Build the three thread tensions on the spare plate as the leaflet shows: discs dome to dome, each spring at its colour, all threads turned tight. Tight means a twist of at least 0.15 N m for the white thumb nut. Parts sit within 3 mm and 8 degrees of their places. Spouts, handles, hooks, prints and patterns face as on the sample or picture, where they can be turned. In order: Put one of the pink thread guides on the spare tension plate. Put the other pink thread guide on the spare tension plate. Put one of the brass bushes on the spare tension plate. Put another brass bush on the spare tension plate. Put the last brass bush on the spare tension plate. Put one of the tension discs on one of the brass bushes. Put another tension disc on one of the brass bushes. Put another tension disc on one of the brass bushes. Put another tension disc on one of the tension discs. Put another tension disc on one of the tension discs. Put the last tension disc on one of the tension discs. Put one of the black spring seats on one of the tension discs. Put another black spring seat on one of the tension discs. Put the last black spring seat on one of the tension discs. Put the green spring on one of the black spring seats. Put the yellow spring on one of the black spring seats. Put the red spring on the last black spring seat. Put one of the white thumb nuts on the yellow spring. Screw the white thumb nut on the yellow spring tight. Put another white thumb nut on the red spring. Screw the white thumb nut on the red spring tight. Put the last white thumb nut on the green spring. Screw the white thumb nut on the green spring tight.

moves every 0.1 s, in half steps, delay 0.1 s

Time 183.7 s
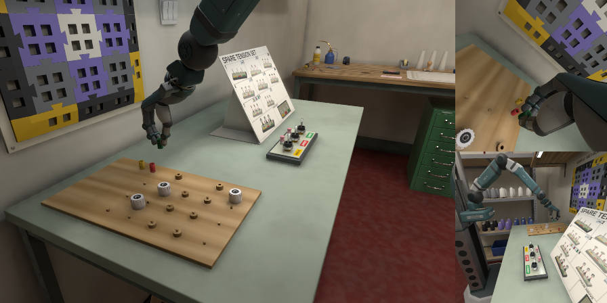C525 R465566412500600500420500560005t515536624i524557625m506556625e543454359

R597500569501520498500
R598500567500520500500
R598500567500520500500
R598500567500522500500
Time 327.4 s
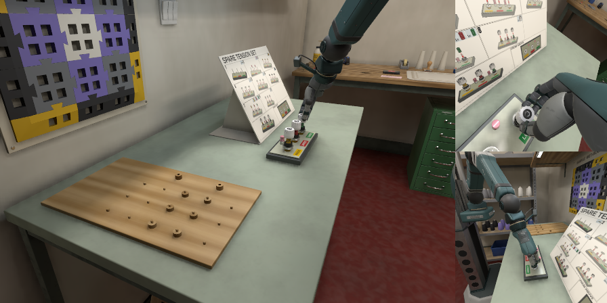C525 R561574476466593486533525591018t511530623i525564626m506564625e584461389

R504502497509534518500
R501502498505522512500
R500502500
hold
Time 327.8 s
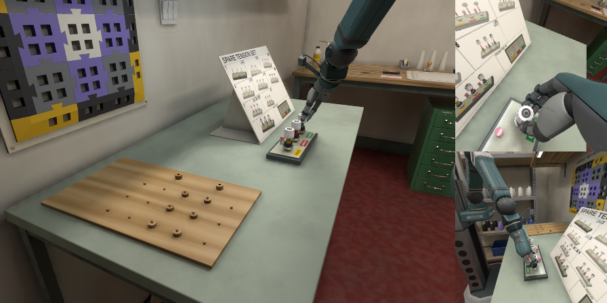C525 R562574476455589498546525585018t511531623i525564626m506564625e584460388

Rt516522493i496484494m500487495
Rt512516495i497488496m500490496
Rt504506499i499496499m500497499
Rt500499500i500501500m500501500
Rt500497500i500503500m500503500
Rt501495500i500505500m500505500
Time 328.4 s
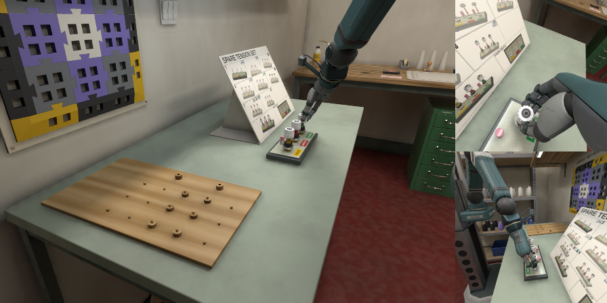C525 R562574476455589498547525585021t509529623i526565626m506566625e584460388

Rt504491500i500509499m500508500
Rt505493501i499507499m500507500
R500498500500500500500t504496501i498503500m500502500
hold
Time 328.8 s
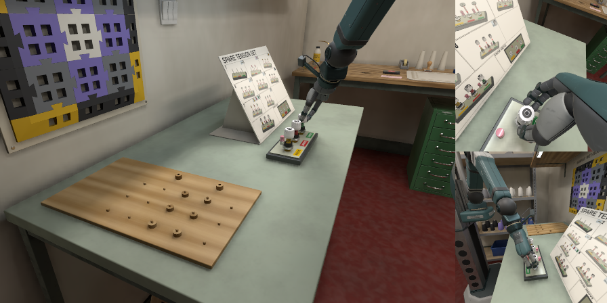C525 R561574476455589498547526585037t513521624i525573625m506574625e584460388

R500500500
Rt501501500i500499500
hold
R500498500
R500494500
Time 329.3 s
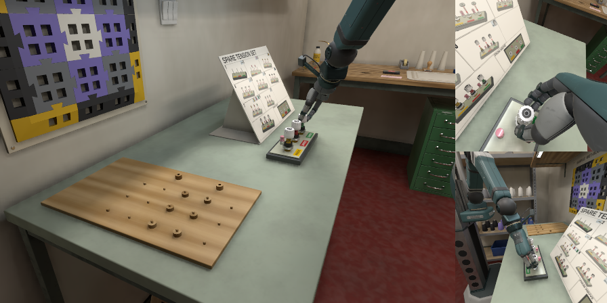C525 R561574476455589498547526585036t515521624i524573626m506572625e584460388

R500486500
R500474500
R500462500
R500454500
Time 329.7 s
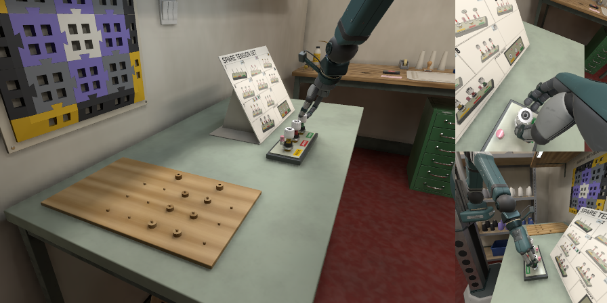C525 R562569476455589498547526585036t515521624i524572626m506572625e585457386

R501450498500498500500t500493500i500506499m500506500
R501452494501490494500t500488500i500512499m500512500
R500456491501480489500i500511500
R498462486503474486500
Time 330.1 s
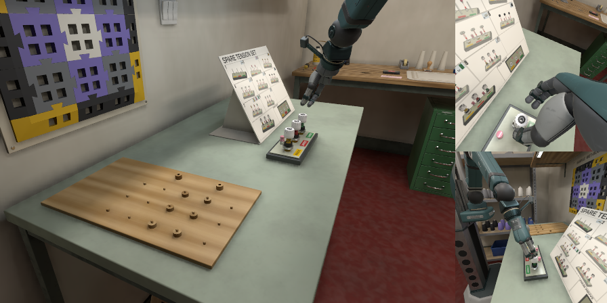C525 R562559475459591496542523588055t515512624i524583625m506582625e585452381

R499468481504470484500
R499472479505470482500
R499478479505470482500
R499482479507470483500
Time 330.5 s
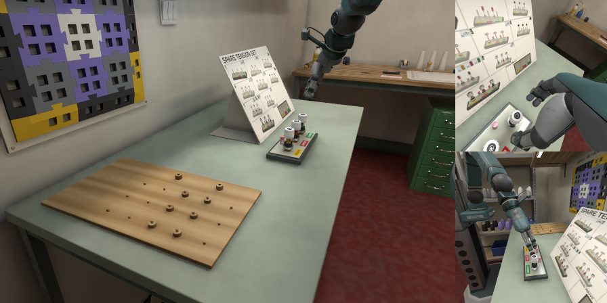C525 R563553471472595491524516596060t515510624i524585625m506584625e586447377

R499482479507470483500
R499482479508470484500
R499484481509470482500
R499486484509470482500
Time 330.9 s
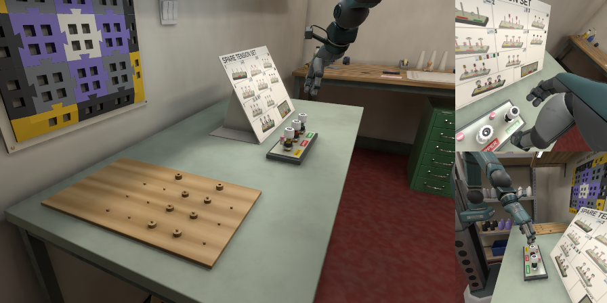C525 R563550467485599493504508600060t515510624i524585625m506584625e586443372

R499488484511472483500
R498490486511472483500
R498492487511474483500
R498496495507484490500
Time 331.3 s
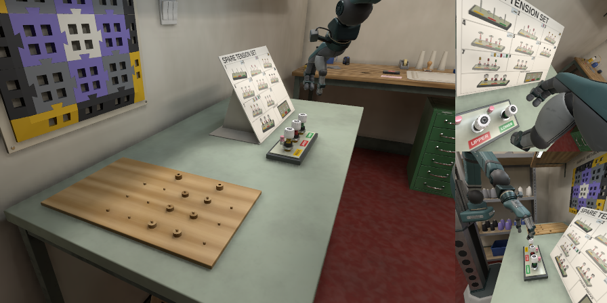C525 R564548464499600499484501599060t515510624i524585625m506584625e586441369

R498498499502494496500
hold
R500500500
hold
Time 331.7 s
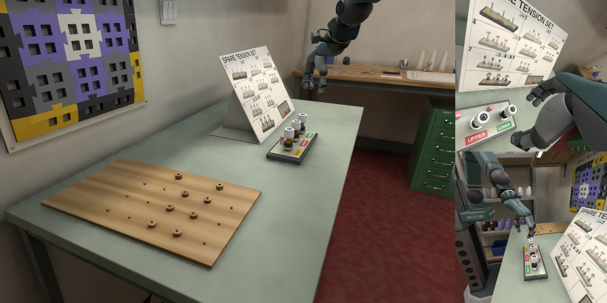C525 R563547464500600500481500598060t515510624i524585625m506584625e586440368

hold
hold
hold
hold
